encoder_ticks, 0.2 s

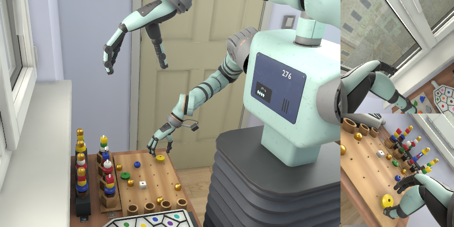R joints -28 51 -14 132 29 -59 53, 258 -316 48, 0 0 -100, 100 6 0, 45, tips 13 10 105, 20 68 105, 5 68 106. L joints 124 57 -83 100 121 -98 100, 481 83 530, 0 0 -100, -100 0 0, 81, tips 13 10 103, 18 -89 104, 3 -90 105. Torso joints 312. Base. Camera 637 590 705, -36 -82 -45, -93 37 8
1733,2627,1890,3546,2375,1378,2649,45,13,10,105,20,68,105,5,68,106,3462,2699,1102,3181,3429,930,3189,81,13,10,103,18,-89,104,3,-90,105,312,0,0,2048

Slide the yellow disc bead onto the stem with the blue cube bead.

1738,2612,1875,3516,2352,1403,2635,44,13,12,105,20,67,105,5,68,106,3462,2698,1102,3181,3429,930,3188,81,13,10,103,18,-89,104,3,-90,105,312,0,0,2048
